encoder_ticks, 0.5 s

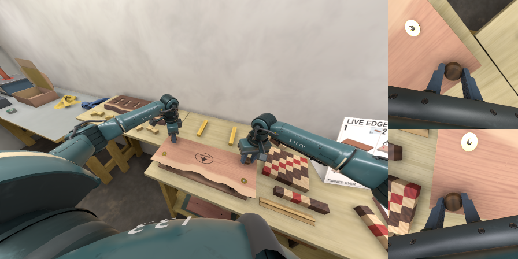R joints 75 17 -89 75 -103 84 -148, 514 -59 92, 0 0 -100, -45 89 0, 32. L joints 53 45 -54 83 -116 95 154, 512 312 95, 0 2 -100, 81 58 1, 32. Torso joints 480. Base. Camera 107 32 576, 70 28 -66, 38 -93 0
2904,2244,1039,2902,877,3000,363,32,2656,2564,1431,2997,724,3126,3805,32,480,0,0,2048

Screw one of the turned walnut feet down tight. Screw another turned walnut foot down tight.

2886,2242,1067,2901,857,3017,836,27,2687,2579,1379,2995,757,3101,3331,27,480,0,0,2048
